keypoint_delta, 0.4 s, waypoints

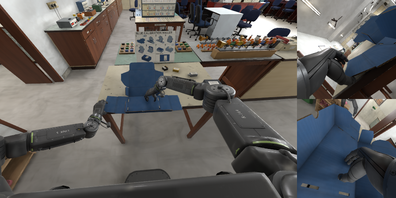R 20 576 471, 9 100 -2, -98 9 19, 40, tips 13 13 105, 18 67 105, 3 65 105, -10 66 102, -23 67 92. L -290 557 392, -2 77 64, 3 64 -77, 50, tips 13 -8 104, 18 -70 105, 3 -70 105, -11 -71 102, -23 -72 91. Base. Head -4 50. Camera 593, 0 77 64, 100 0 0

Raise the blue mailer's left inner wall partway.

R499509499510497499502501501t500499500i500500501m500500500r500500500l500501500 L536409513510504486523518485t500498500i500501500m500500500r500500500l500500500 B500500500
